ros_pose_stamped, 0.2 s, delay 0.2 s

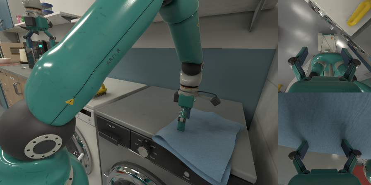R 313 -553 852, 0 0 -100, -87 50 0, 96. L 510 97 1130, 0 0 -100, 0 -100 0, 96. Camera -137 -368 1132, 95 -1 -32, 0 -100 2
right_pose: {position: {x: 0.3131, y: -0.5533, z: 0.8518}, orientation: {x: 0.502, y: -0.865, z: 0.001, w: 0.001}}
right_gripper: {position: 0.0960}
left_pose: {position: {x: 0.5098, y: 0.0967, z: 1.1297}, orientation: {x: 1.000, y: 0.000, z: 0.000, w: 0.000}}
left_gripper: {position: 0.0960}

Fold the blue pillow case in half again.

right_pose: {position: {x: 0.3225, y: -0.5368, z: 0.8677}, orientation: {x: 0.448, y: -0.894, z: 0.000, w: 0.000}}
right_gripper: {position: 0.0860}
left_pose: {position: {x: 0.5101, y: 0.0964, z: 1.1296}, orientation: {x: 1.000, y: 0.000, z: 0.000, w: 0.000}}
